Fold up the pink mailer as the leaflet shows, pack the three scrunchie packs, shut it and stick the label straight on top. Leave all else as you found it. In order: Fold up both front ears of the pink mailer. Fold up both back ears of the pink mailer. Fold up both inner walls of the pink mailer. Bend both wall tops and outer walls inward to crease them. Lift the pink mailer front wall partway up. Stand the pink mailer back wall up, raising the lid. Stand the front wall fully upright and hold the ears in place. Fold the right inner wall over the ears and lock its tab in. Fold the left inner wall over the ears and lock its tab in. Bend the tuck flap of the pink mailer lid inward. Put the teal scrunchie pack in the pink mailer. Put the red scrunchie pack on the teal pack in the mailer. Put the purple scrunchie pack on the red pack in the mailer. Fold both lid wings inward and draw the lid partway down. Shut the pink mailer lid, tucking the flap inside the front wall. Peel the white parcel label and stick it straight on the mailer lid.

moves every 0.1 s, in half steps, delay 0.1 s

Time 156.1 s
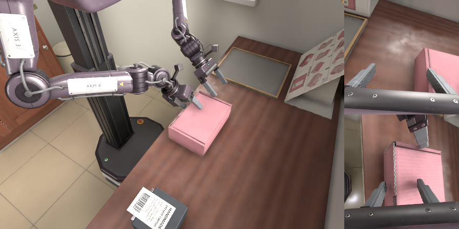C550 R522655388561579506573448455066e410588348 L553652411561562450448483416110e507577516

R491464501 L493480504509502499500
R472442482499500498500 L494456494509510499500
R452430459498500497466 L493444485510518501460
R441440442496500493500 L490454476513526502460
R439456427493500488500 L487468468517534501460
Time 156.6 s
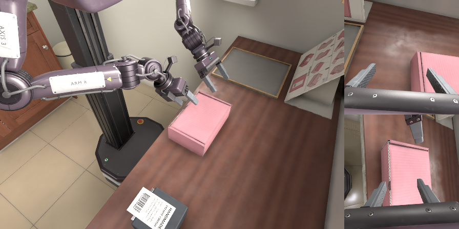C550 R515642382562578505572446455066e402584342 L552643409555566448440488421110e509573519

R439470415491502485500 L489480462518542503500e539480488
R438480409489502481500 L488484461519544505460
R437482407489500481500 L487488463521544504460
R437482407487500482500 L485488464519546505460
R437484407486502481500 L485486467520546506460
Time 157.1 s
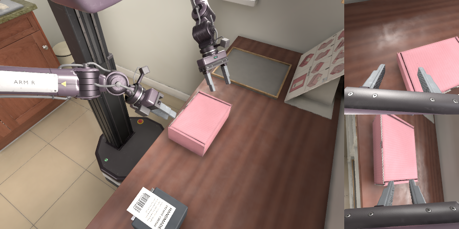C550 R496634355574567497561430462032e381557325 L548638397528578444411499454070e521569513

R438490409486502478500 L486486469519542505460
R438498406485502476500 L491492482512526504460
R440502405484502477500 L495498496505508501460
R441506407483502475500 L495500503502502499470
R439510408483502475500 L496500505500500500500
